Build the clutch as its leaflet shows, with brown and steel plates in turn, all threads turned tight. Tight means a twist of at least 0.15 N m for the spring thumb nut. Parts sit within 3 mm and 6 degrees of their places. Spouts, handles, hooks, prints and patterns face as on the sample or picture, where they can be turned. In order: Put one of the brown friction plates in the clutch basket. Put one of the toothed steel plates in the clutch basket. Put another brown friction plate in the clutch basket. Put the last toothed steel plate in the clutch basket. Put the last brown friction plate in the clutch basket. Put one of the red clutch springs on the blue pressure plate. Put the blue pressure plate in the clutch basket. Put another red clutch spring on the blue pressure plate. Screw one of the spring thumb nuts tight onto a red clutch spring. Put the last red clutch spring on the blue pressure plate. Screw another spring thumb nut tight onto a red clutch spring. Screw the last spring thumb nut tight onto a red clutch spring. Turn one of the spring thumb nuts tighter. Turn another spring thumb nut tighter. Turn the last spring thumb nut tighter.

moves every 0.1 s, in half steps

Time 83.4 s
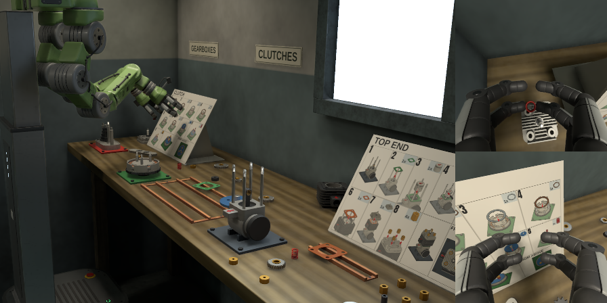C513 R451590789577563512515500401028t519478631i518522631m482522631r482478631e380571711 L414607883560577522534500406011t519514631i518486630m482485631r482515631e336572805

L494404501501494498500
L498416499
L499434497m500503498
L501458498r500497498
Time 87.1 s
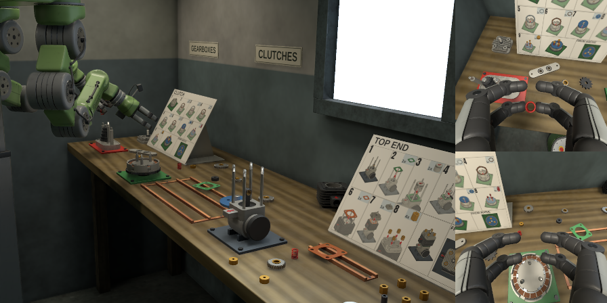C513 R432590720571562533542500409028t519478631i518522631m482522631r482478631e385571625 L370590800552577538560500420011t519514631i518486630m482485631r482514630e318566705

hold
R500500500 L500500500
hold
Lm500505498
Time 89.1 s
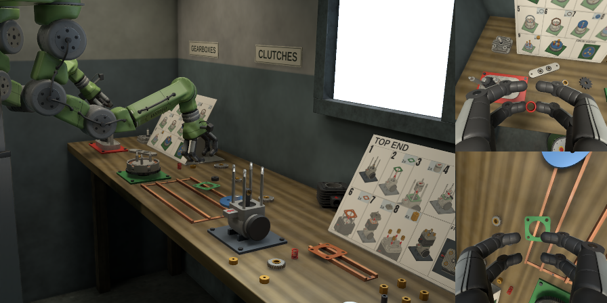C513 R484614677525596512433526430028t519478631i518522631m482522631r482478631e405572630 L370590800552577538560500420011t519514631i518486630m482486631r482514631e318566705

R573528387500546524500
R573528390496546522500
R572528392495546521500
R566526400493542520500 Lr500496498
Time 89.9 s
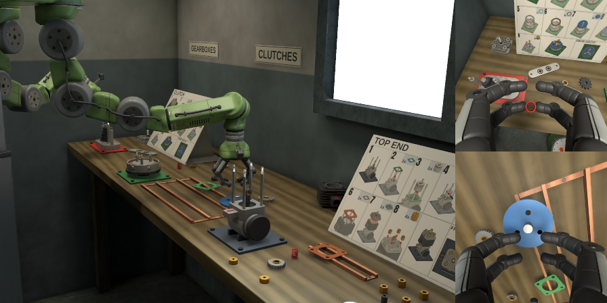C513 R509624639500600501403501477028t519478631i518522631m482522631r482478631e432565625 L370590800551577539560500420011t519514631i518486630m482486631r482514630e318566705

hold
R499498499
hold
R497498500501500499500
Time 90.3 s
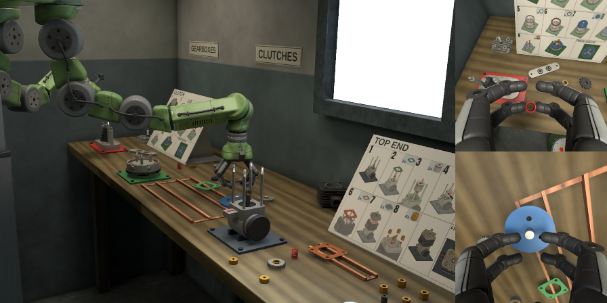C513 R510624638500600500402500479028t519478631i518522631m482522631r482478631e434564625 L370590800551577539560500420011t519514631i518486630m482486630r482514630e318566705

Lm500505498
R499498499 Lm500505499
hold
hold
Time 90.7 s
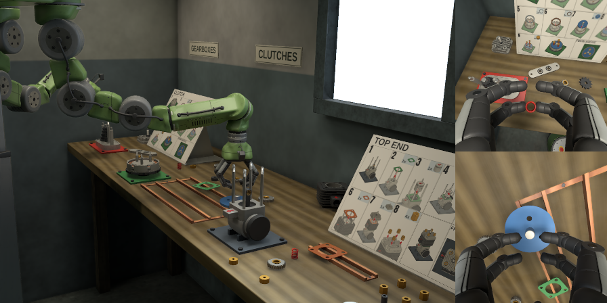C513 R510624638500600501402500479028t519478631i518522631m482522631r482478631e434564625 L370590800551577539560500420011t519514631i518486630m482486631r482514630e318566705

hold
R497498500
R496498501
Lr500496499
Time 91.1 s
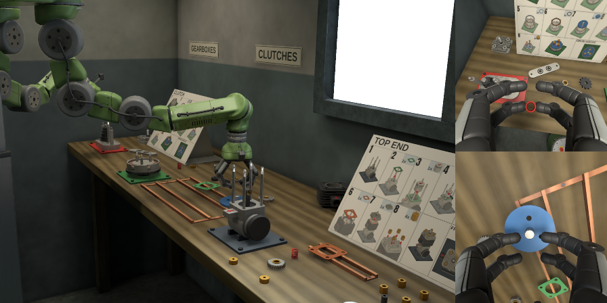C513 R510624638500600501402500479028t519478631i518522631m482522631r482478631e434564625 L370590800551577539560500420011t519514631i518486630m482486631r482514630e318566705

hold
hold
hold
R498518510500498500500
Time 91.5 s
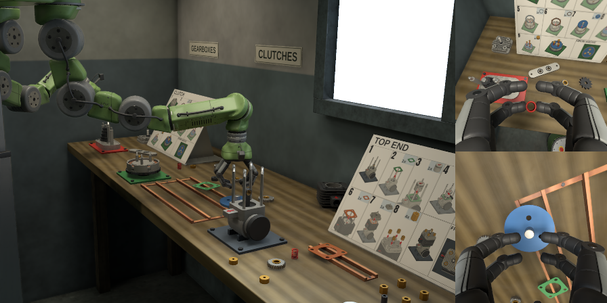C513 R510624638500600501402500479028t519478631i518522631m482522631r482478631e433564625 L370590800551577539560500420011t519514631i518486630m482486631r482515631e318566705

R498536518497496500500 Lm500504497r500495498
R499542517
R500532508
R499528501
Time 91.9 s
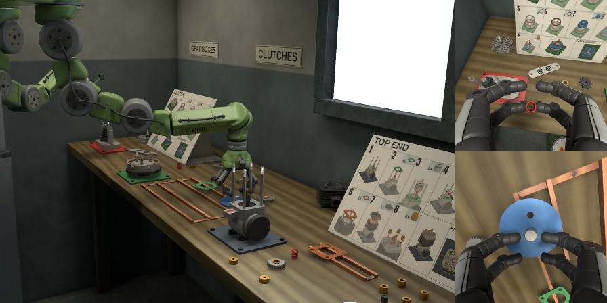C513 R510633641500600499403499478028t519478631i518522631m482522631r482478631e434566626 L370590800551577538560500420011t519514631i518486630m482486630r482514631e318566705

R497524500 Lr500495497
Lm500504498
hold
R499498499
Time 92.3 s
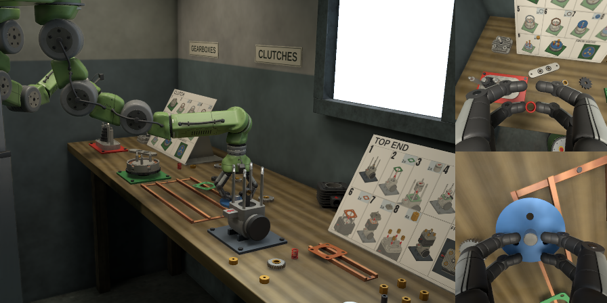C513 R510635641500600499403500478028t519478631i518522631m482522631r482478631e434568626 L370590800551577539560500420011t519514631i518486630m482486630r482514630e318566705

Lm500505499
Rt500503500i500497500m500497500r500503500
Rt500505500i500495500m500495500r500505500
Ri500495500m500495500r500505500 Lr500496498
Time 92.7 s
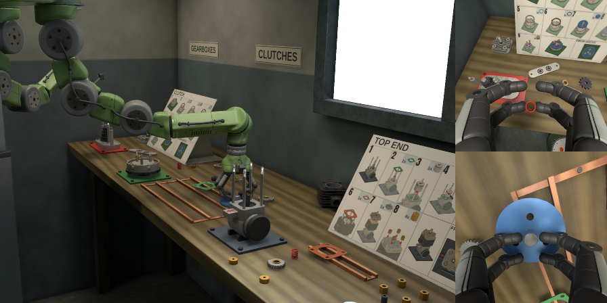C513 R510635641500600499403500478022t519481631i518519631m482519631r482481631e434568626 L370590800551577539560500420011t519514631i518486630m482486631r482514630e318566705

Rt500503500i500495500m500495500r500505500
Rt500502500i500495500m500495500r500505500
Rt500503500i500497500m500495500r500505500
Rt500498500i500500499m500495500r500505500 Lm500505497
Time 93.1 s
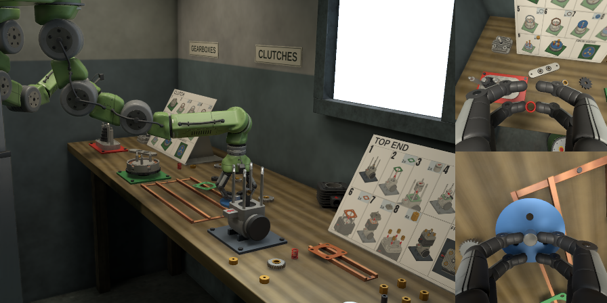C513 R510635641500600499403500478017t519483631i518516632m482513631r482486631e434568626 L370590800551577539560500420011t519514631i518486630m482486631r482514630e318566705

Rm500495500r500505500
Rm500495500r500505500 Lr500496499
Rm500495500r500505500
Rm500495500r500505500
